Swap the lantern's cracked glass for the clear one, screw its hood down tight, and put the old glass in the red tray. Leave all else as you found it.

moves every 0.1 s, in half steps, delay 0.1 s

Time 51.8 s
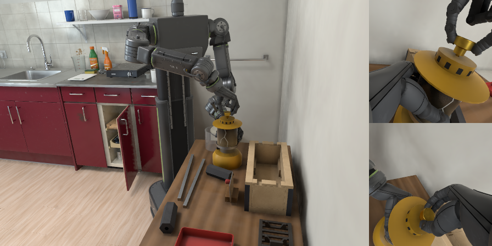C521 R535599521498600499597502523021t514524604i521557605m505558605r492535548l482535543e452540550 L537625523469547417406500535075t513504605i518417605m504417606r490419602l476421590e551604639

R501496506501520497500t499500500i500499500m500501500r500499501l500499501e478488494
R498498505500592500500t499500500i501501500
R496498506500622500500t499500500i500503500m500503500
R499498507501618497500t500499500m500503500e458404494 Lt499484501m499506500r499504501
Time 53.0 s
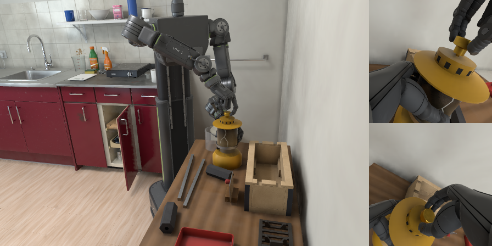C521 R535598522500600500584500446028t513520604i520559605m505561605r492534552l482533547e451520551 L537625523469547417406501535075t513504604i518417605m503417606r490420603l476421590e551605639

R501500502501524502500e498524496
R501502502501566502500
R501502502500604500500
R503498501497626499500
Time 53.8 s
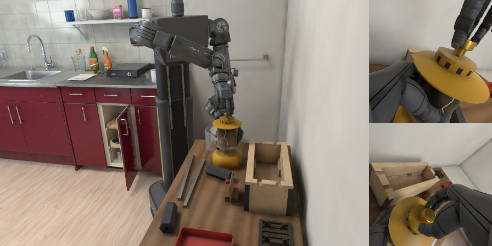C521 R536599522501600501505501400029t513519604i520560605m505561605r492534553l482533548e464524553 L537625523469547417406501535075t513504604i518417605m503417606r490420603l476421590e551604639

R502498504499614503500t500507499i500497500m500497499r500500501l501500501e626486566
R504494505498570501500t501511497i499495499m500495498r500500498l501500498
Rt501515495i499492498m499492497
R499494503i499491498r500500498l500500498 Lt498483501m501505500r499502500
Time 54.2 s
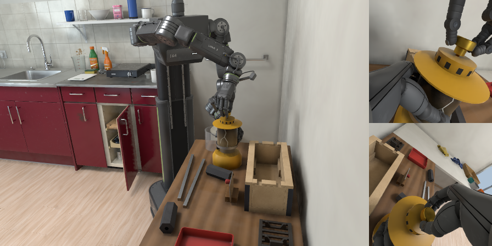C521 R536599522500600500440500420023t513524604i520559606m506560605r492534554l482533549e484523562 L537625523469547417407500535075t513504604i518417605m503417606r490420603l476421590e551605639

R498494501500492500500t502513496i499489497m499489496r500500498l500500498
R497492503500468500500r500500498e478488485
R497490503500448500500r500500498l501500498e456488473
R498488505500436500500t501514496r500500498e440492467
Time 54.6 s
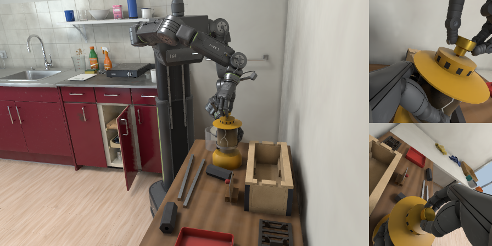C521 R536599522500600500446500416021t514525604i521558605m504558605r492534551l482533546e481521561 L537625523469547417407500535075t513504604i518417605m504417605r490420602l476421590e551605639

R499488503500422500500e430496465
R499490503500400500500t499514496m501492497r500500498l500500498e410494462
R497492503500380500500e386518457
R497492503499370498500e379526462
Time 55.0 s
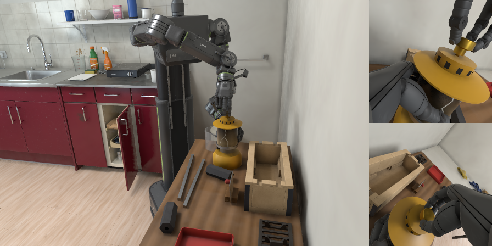C521 R536598522499600500487500401020t514525604i521557605m504557605r492534549l483533545e471520556 L537625523469547417406500535075t513504604i518417605m504417605r490419602l476421590e551604639

R496494502499368498500e393520474
R497494503501370497500t500515495r500501499l500501499
R497494503502378499500 Lt498484502r499504501
R498494501501388497500
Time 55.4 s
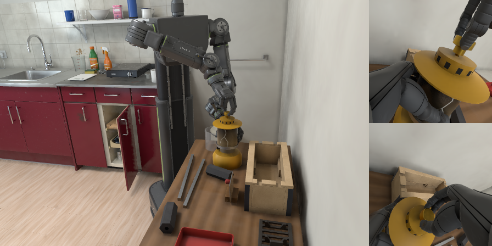C521 R535598522499600500563501422020t513525604i521557605m505558605r492534548l482533543e453523550 L537625523469547417406500535075t513504604i518417605m504417605r490419602l476421590e551604639

R499494498499398498500
R501494497499400498500i498492498m500491497r499501499l500501500e492564497
R499498498501394497500 Lm499505501r500502500
R502500499501386497500
